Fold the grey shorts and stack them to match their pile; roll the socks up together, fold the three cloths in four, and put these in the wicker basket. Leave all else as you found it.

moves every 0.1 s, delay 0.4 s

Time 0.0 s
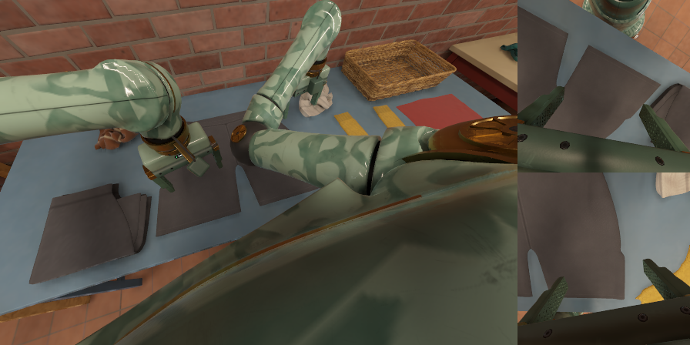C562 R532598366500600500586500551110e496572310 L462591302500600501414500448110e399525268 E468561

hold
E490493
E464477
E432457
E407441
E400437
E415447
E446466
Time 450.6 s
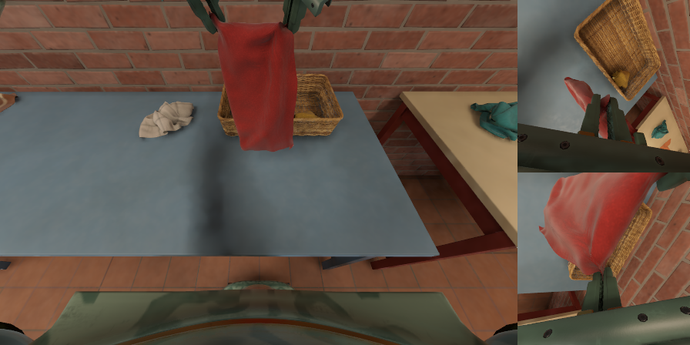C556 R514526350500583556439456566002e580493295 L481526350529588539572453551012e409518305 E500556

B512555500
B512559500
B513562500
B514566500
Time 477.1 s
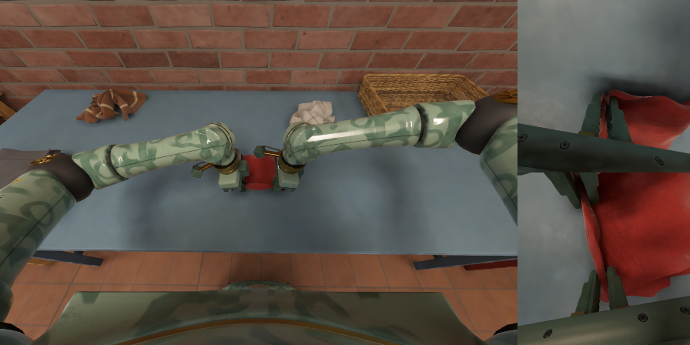C556 R512622323478598504502497600012e590543304 L487622323522598503502496600011e406569298 E500556

R501502503 L499501503
L500501502500500500500
hold
L499501501
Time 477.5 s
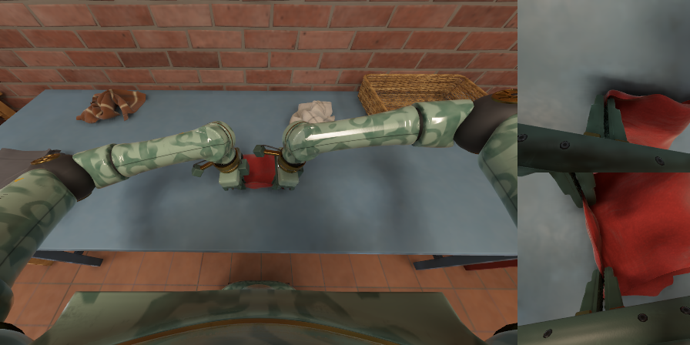C556 R512622324479598504502497600005e589543304 L487622324521598503502497600003e407569298 E500556

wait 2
R500495502 L500494502
R500487504 L500486503
R500482504 L500481504
R500480504 L500481503
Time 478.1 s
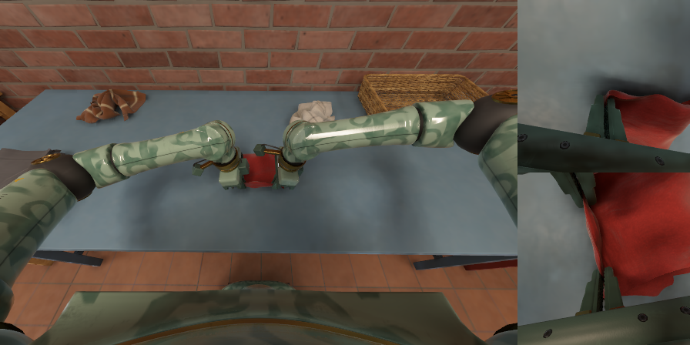C556 R512622325478598504502497600005e589544304 L487622324522598503502497600003e407569298 E500556

R501480505501500500500 L500480505501500500500
R501480506503500500500 L500480506503500500500
R500480506504500499500 L500480506503500500500
R500479507503500499500 L499479507503500500500
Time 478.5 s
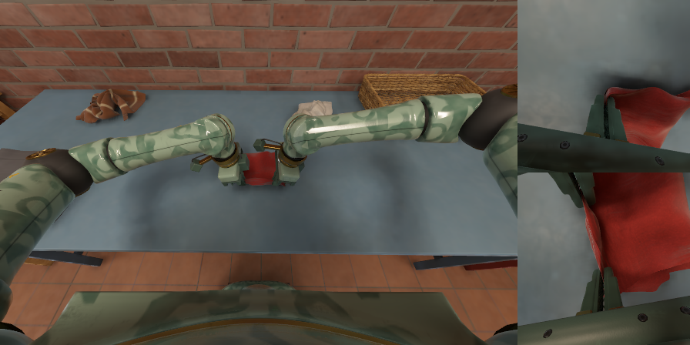C556 R512617326479598504502497600004e590541304 L487618325521598503502497600003e407566299 E500556

R500479508503500500500 L499479508504500500500
R500480509504500500500 L500479509504500500500
R500480509504500500500 L500480509503500501500
R500480509503500500500 L500480509503500501500
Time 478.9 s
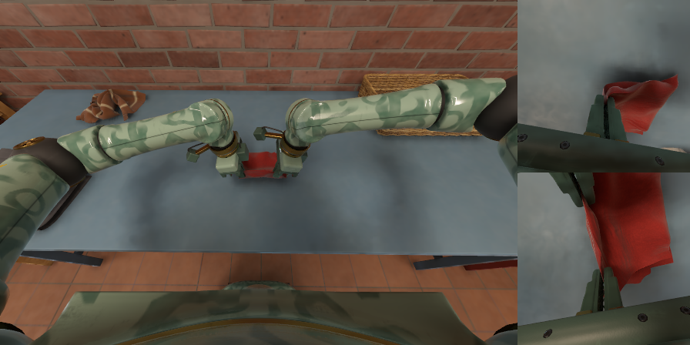C556 R513609328479597507502493600004e590535304 L487609328521597506501493600003e406561302 E500556

R501481511504500500500 L500481510504500500500
R501482511504500500500 L500482511505500500500
R500482512505500500500 L500482512505500500500
R500482513505500500500 L500482513505500500500
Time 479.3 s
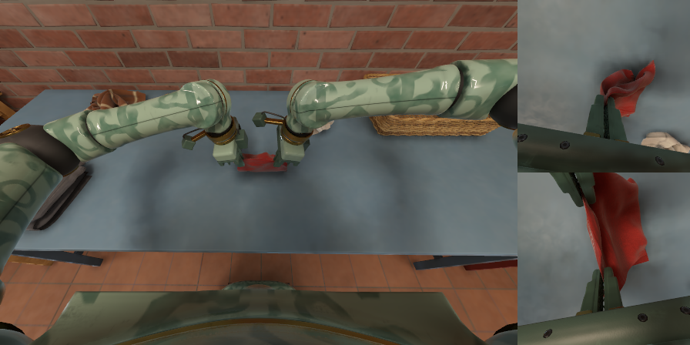C556 R512599332479597513502487599004e591529303 L487599332521597511502488599003e407554304 E500556

R500482514505500500500 L500482514505500500500
R500483515505500499500 L500482515505500500500
R500484516505500499500 L500483516505500500500
R500485515504500500500 L500485515504500500500
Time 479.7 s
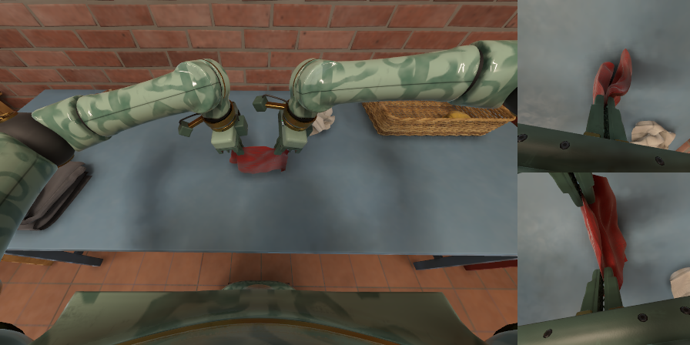C556 R513592337479596518502482598004e591526303 L487592337521596517502482598003e407550305 E500556

R501490509503500500495 L500490509503500500500
R501496503 L500496503
R500499500
hold
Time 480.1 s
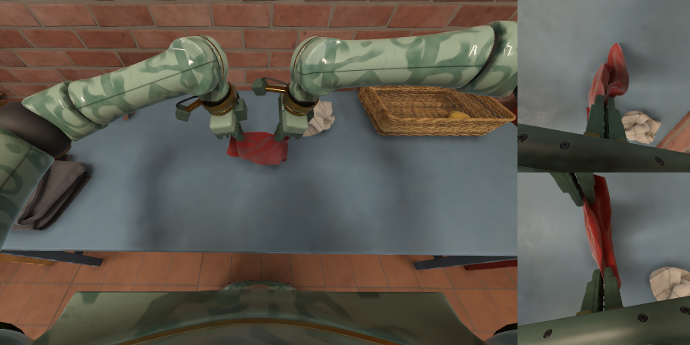C556 R513584344480595525502475597004e590523303 L487585343521595524502475597003e408547306 E500556

hold
hold
hold
hold
